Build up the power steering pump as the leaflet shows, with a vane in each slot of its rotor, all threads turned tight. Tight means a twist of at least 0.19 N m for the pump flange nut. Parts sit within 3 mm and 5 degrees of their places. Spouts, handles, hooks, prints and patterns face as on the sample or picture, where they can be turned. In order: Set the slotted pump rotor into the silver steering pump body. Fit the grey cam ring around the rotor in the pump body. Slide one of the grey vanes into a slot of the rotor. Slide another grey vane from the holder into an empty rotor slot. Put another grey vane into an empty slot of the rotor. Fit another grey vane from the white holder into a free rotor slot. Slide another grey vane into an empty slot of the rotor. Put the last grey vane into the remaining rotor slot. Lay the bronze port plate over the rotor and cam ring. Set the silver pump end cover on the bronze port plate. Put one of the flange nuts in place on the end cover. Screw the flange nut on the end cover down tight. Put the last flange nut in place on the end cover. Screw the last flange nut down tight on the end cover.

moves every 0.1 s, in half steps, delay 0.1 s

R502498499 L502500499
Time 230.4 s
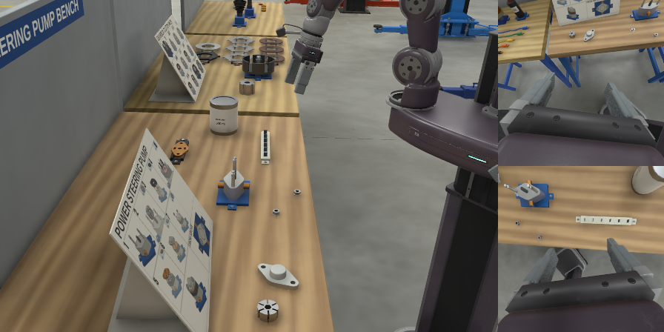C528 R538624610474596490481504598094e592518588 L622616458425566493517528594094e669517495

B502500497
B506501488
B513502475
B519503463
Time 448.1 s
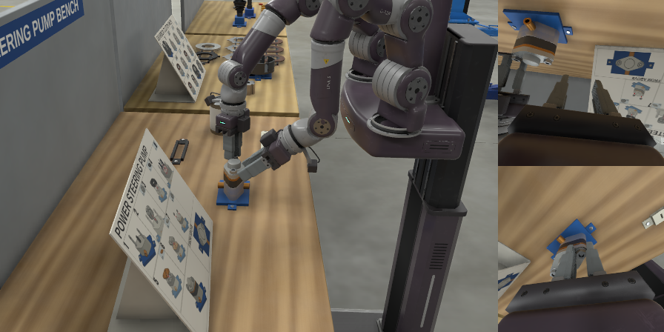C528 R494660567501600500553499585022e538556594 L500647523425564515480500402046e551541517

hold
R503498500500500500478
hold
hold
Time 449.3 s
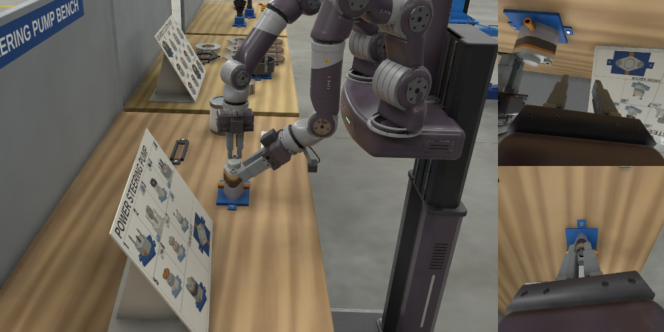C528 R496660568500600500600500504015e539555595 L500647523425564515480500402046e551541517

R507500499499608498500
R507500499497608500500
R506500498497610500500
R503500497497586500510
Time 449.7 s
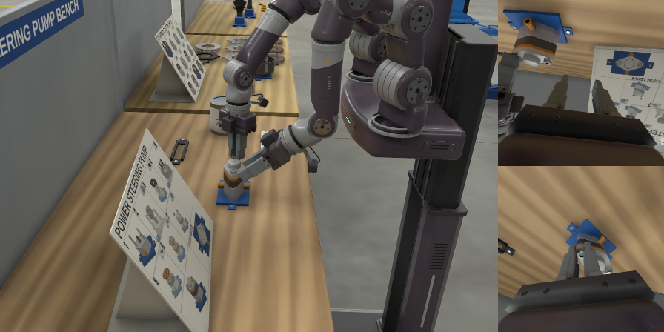C528 R497660567500600501562501421015e540554594 L500647523425564515480500402046e551541517

R501500502497540500507
R501498502
R501496502499500498500
R501498502500474500500
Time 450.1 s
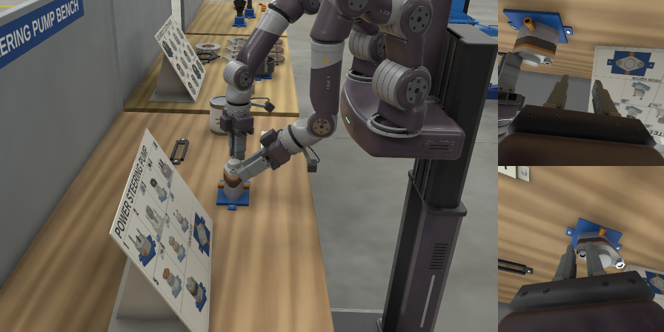C528 R497660567500600500547500412022e540554594 L500647523425564515480500402046e551541517

R500498503500430500500
R499498506500400500500
R497498505500392503500
R495498504500390503500
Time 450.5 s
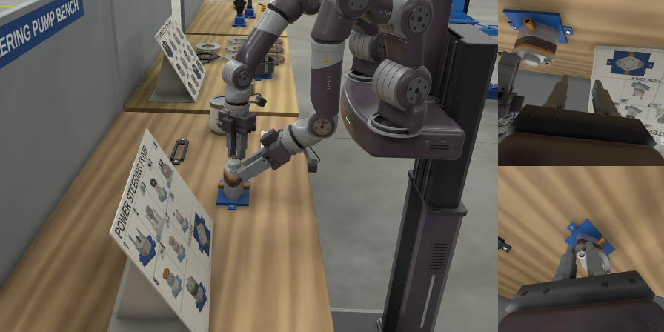C528 R497660567501600500586499450022e539555594 L500646523425564515480500402046e551541517

R495498504501390502500
R495498504501390502500
R496498501501390502500
R497498500500390500500
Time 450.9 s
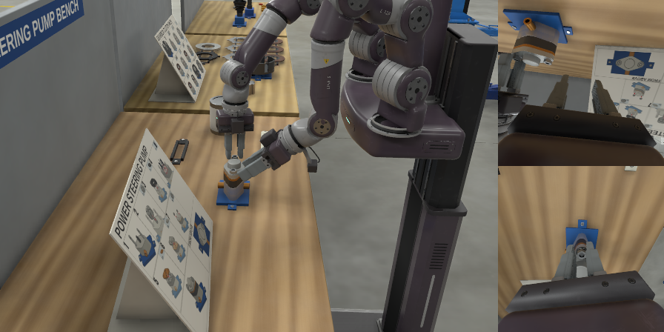C528 R495660568500600500595500531022e539555595 L500647523425564515480500402046e551541517

R499498498500390500500
R499498498501416502478
R500498500500460503500
hold
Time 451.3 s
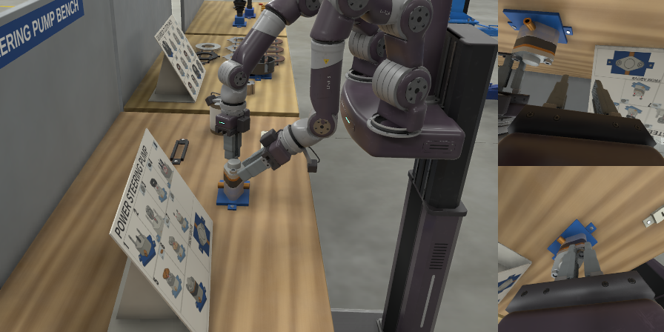C528 R494660567500600500553500584016e538556594 L500647523425564515480500402046e551541517

hold
R504500505500526500500
R508500506499570498500
R508500506499602498500
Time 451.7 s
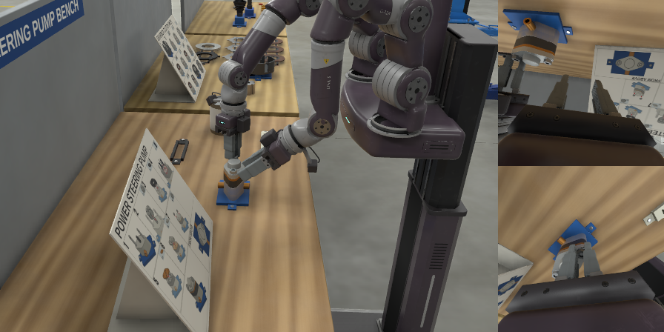C528 R494660567500600500571500570015e538556594 L500646523425564515480500402046e551541517

R509500505499610498500
R509500505499610498500
R510500502499610498500
R508500501497610497500
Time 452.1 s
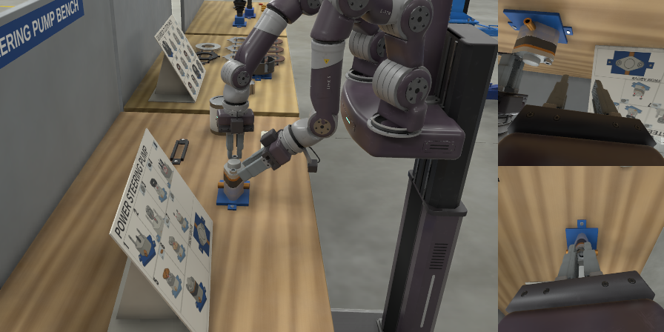C528 R496660568500600500600500504015e539555595 L500647523425564515480500402046e551541517

R507500499497608497500
R507500499497608497500
R506500498497610497500
R504498499499586498510
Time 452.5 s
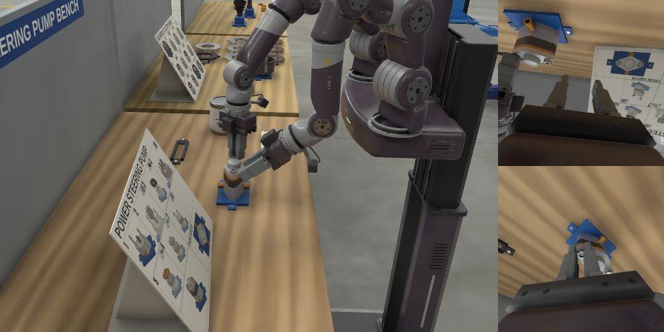C528 R497660567500600500570500429015e540554594 L500647523425564515480500402046e551541517

R503498500497540500507
R501498502497510500500
hold
R501498502500474500500
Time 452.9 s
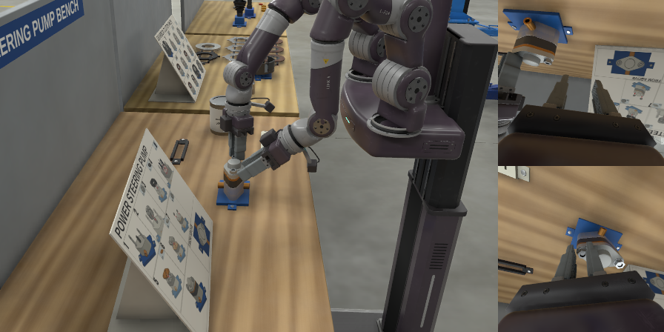C528 R497660567500600500547500411022e540554594 L500647523425564515480500402046e551541517

R500498503500430500500
R498498507500400500500
R497498505500390500500
R495498504501390502500
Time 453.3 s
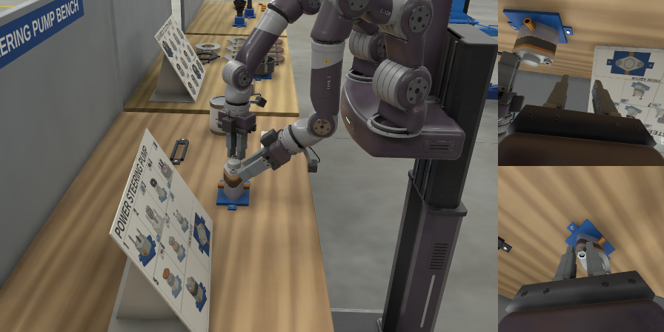C528 R497660567501600500586499450022e539554594 L500647523425564515480500402046e551541517

R495498504500390503500
R497498503501390502500
R496498501501390502500
R497500500500392500500
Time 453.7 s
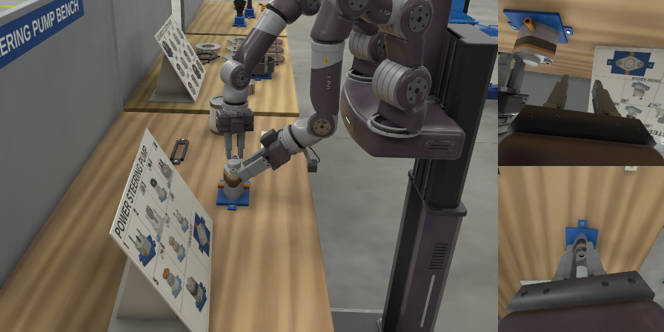C528 R495660568500600500595500531022e539555595 L500646523425564515480500402046e551541517

R497498500500390500500
R499498498500414503500
R500498500500460503500
hold
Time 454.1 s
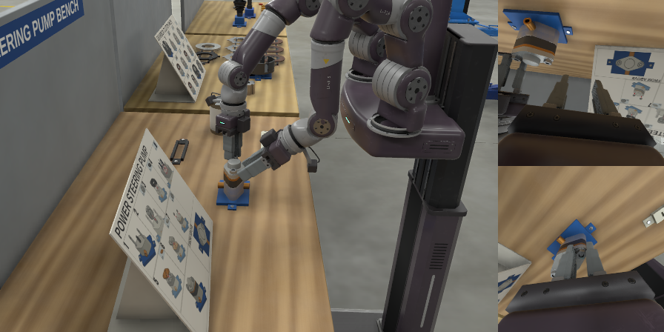C528 R494660567500600500554500584022e538556594 L500647523425564515480500402046e551541517

R503498503500500500500
hold
hold
R503498500500500500478
hold
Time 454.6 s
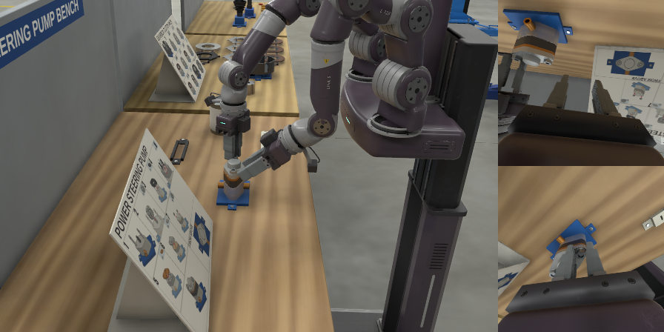C528 R494660567500600500553500585018e538556594 L500647523425564515480500402046e551541517

hold
hold
R505498503499522498500
R507498505499560498500
R508498506499586498500
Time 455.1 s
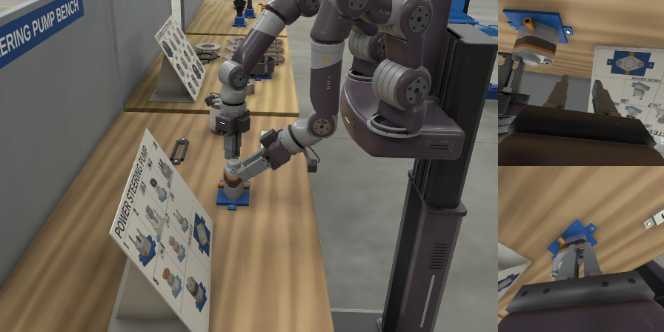C528 R494660567500600500558500581015e538556594 L500647523425564515480500402046e551541517

R509498505499594498500
R508498504499592498500
R510498502499594498500
R508498501499594498500
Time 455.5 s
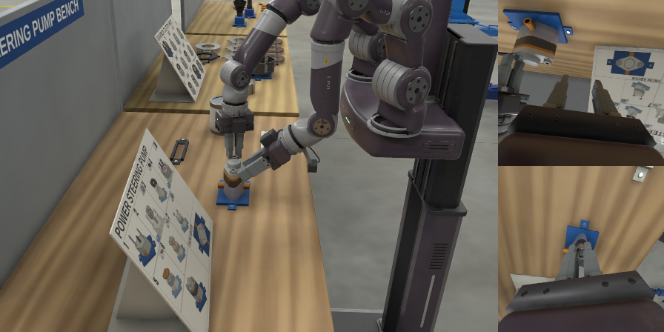C528 R495660568500600500596500526015e539555594 L500647523425564515480500402046e551541517

R507498499497594497500
R507498499496592498500
R506498498497594500500
R504498499499582498500
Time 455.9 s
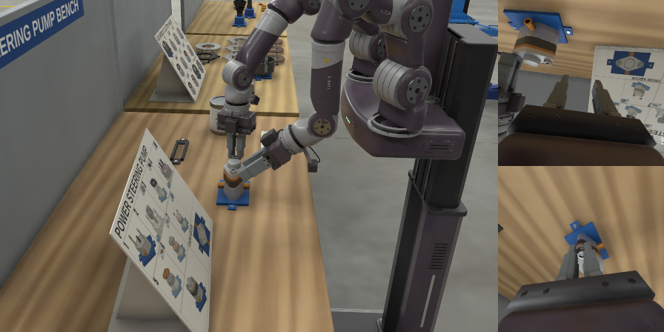C528 R497660568500600500590500457015e539555594 L500646523425564515480500402046e551541517

R502498499497558500500
R502498499497544500500
R500498500497540500500
R500498500497530500500
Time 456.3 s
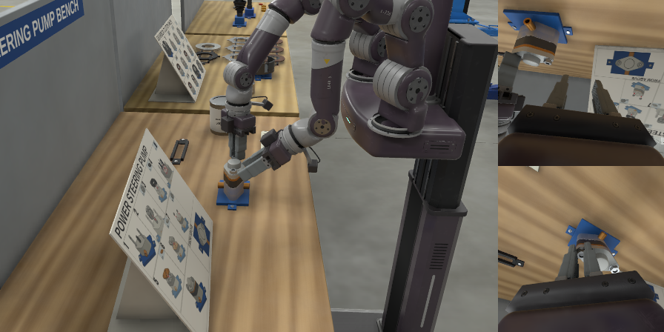C528 R497660567500600500558500419015e540555594 L500647523425564515480500402046e551541517

hold
hold
hold
R501498502500500500500
hold
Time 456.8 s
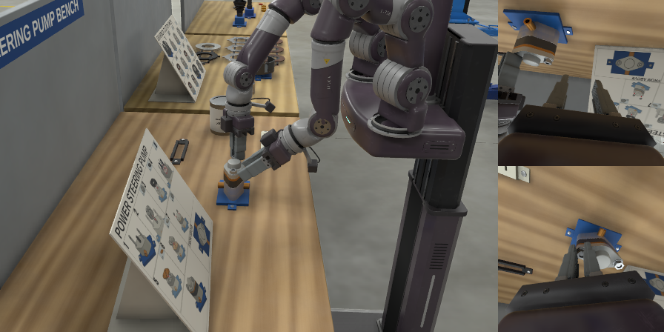C528 R498660567500600500547500412015e540555594 L500646523425564515480500402046e551541517

hold
hold
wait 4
R501498502500500500510
R501498502500500500507
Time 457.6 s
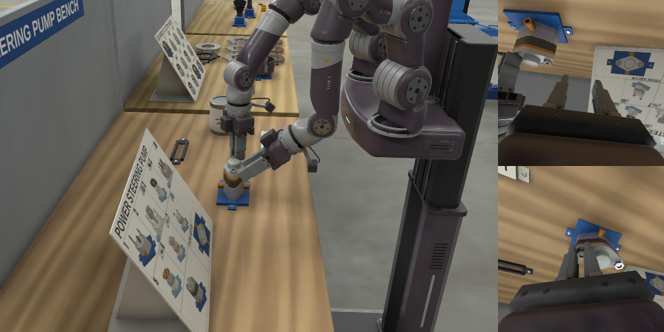C528 R498660567500600500547500412015e540555594 L500647523425564515480500402046e551541517

hold
R504498502
R503498503498490501500
R499498506498448501500
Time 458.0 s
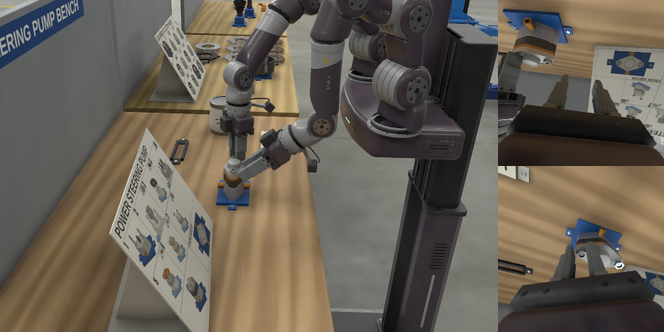C528 R497660567500600501547500412022e540554594 L500647523425564515480500402046e551541517

R496498508500408500500
R495500507500394500500
R495500504500390500500
R495498504501390502500
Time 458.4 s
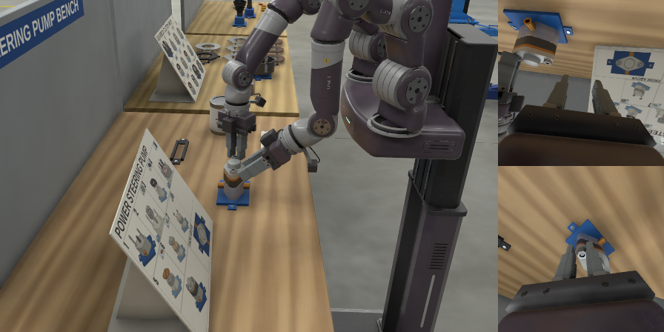C528 R496660567501600500587499452022e539555594 L500646523425564515480500402046e551541517

R495498504501390502500
R497498503501390502500
R497498500500390503500
R497498497498390501500
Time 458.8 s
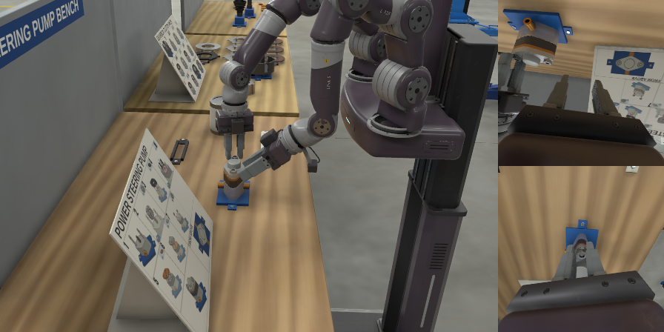C528 R495660568500600500591499542022e538556594 L500647523425564515480500402046e551541517

R499498498500400500478
R500498500501442502500
hold
R503498503500498500500
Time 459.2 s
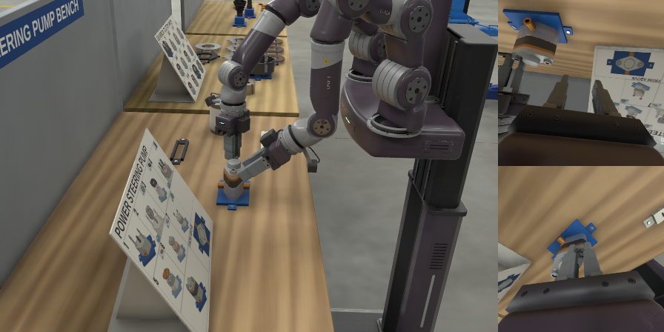C528 R494660567500600500553500584016e538556594 L500647523425564515480500402046e551541517

R504498505500506500500
R504498505500532500500
R505500506500558500500
R505500506500568500500
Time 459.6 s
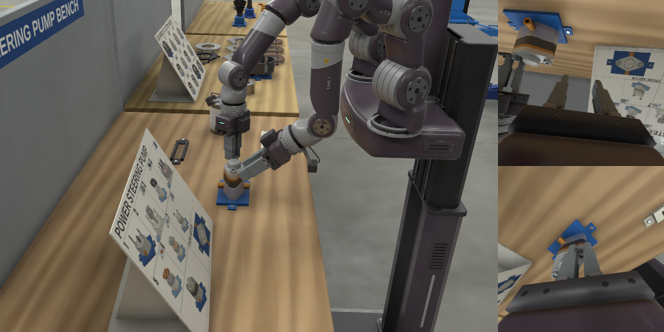C528 R494660567500600500561500579015e538556594 L500647523425564515480500402046e551541517

R507500505499570498500
R507500505499570498500
R501498502500494500500
hold
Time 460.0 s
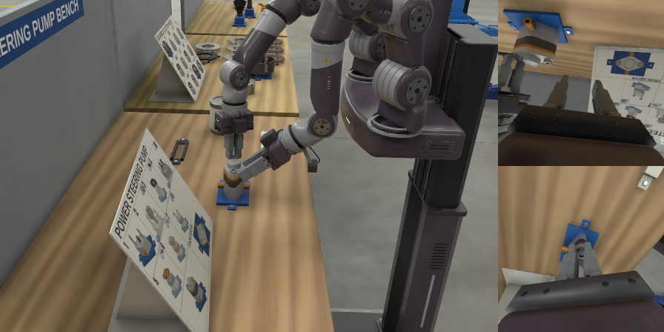C528 R495660567500600500592500540016e538555595 L500647523425564515480500402046e551541517

hold
hold
hold
R501498502500498500510
R501498502500498500504
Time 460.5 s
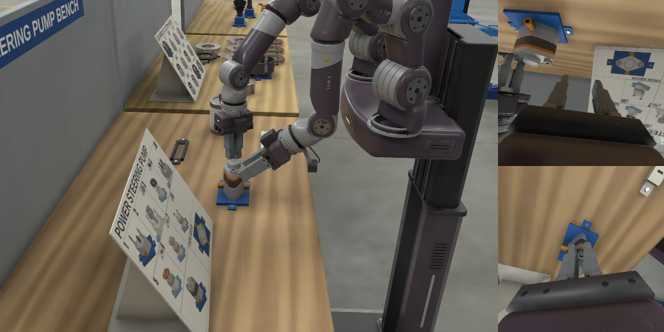C528 R495660567501600500585499552015e538556594 L500646523425564515480500402046e551541517

hold
hold
hold
R503488503
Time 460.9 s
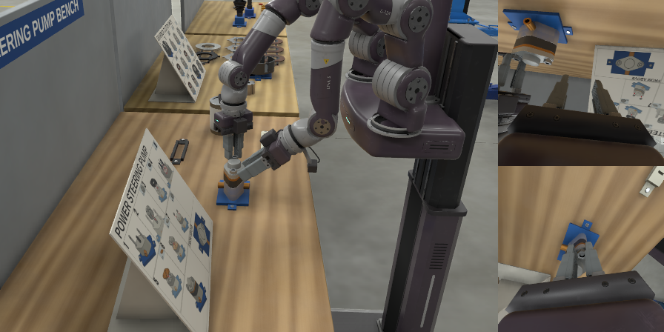C528 R494660567501600500585499553019e538556594 L500647523425564515480500402046e551541517

R504474505
R517454517
R532440536500500500526
R543438550
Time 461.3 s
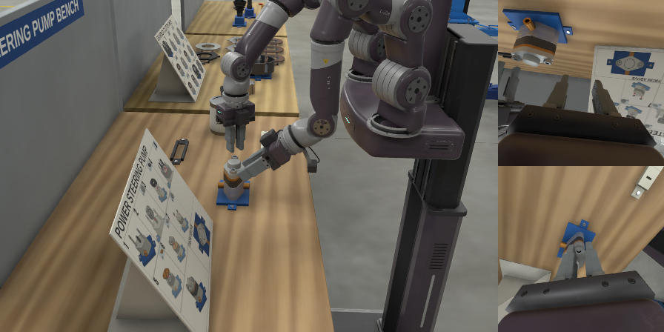C528 R497653570500600500585500553019e540551596 L500647523425564515480500402046e551541517

R550440555
R542454546
R527470530
R513486516
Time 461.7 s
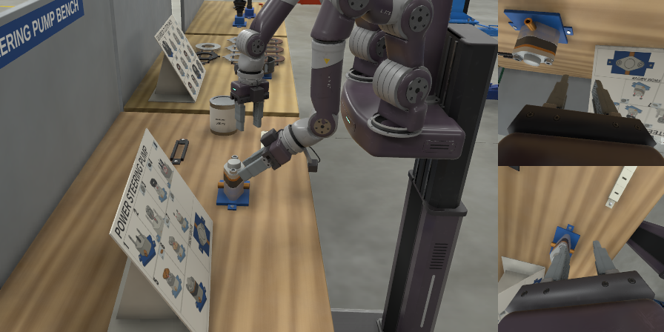C528 R505642579500600499585500553045e550538604 L501646523425564515480500402046e551541517

hold
R503498500
hold
R504498502
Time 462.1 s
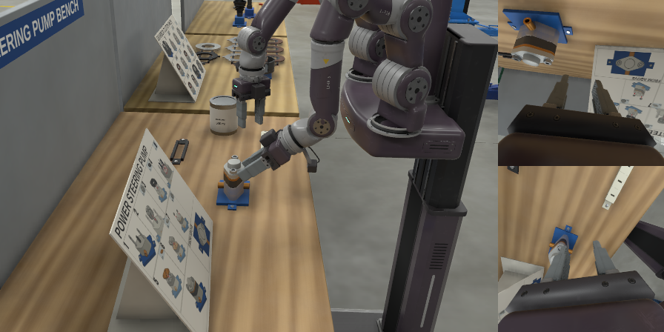C528 R506641580501600500585499553045e551537605 L500647523425564515480500402046e551541517

hold
hold
hold
hold
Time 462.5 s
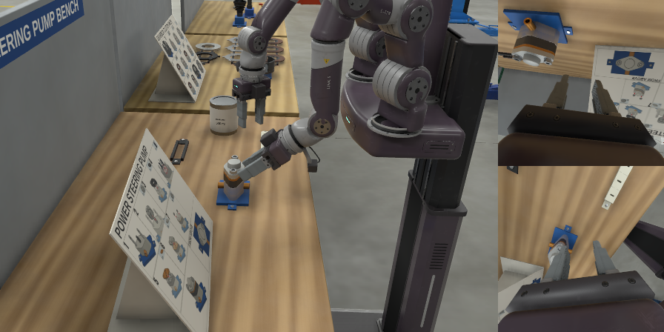C528 R506641580501600500585499553045e551537605 L500646523425564515480500402046e551541517

hold
hold
hold
hold
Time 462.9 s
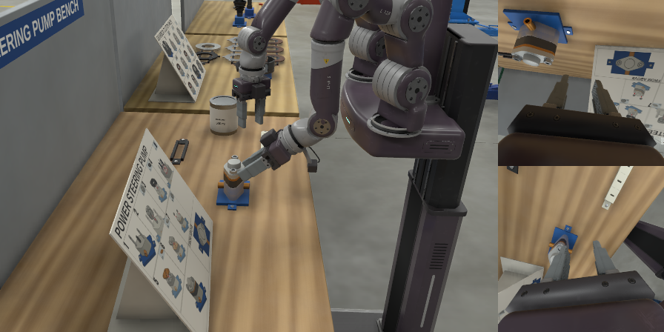C528 R506641580501600500585499553045e551537605 L500647523425564515480500402046e551541517

hold
hold
hold
hold
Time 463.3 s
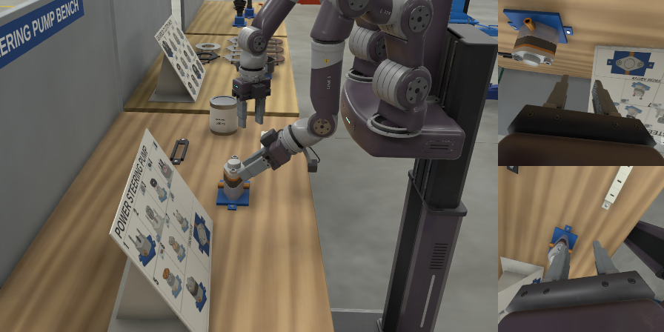C528 R506641580501600500585499553045e551537605 L500646523425564515480500402046e551541517

done
